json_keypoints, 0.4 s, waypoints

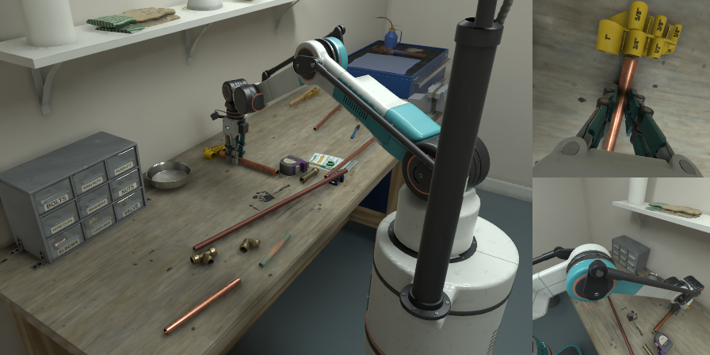R 823 -311 26, 7 0 -100, -4 -100 0, 21. Camera -138 884 786, 50 -72 -49, -83 -56 -1
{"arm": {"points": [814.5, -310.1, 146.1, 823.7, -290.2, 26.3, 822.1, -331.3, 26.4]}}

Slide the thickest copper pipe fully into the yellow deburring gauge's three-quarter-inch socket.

{"arm": {"points": [820.3, -310.5, 146.1, 828.8, -300.9, 26.4, 828.1, -321.3, 26.4]}}
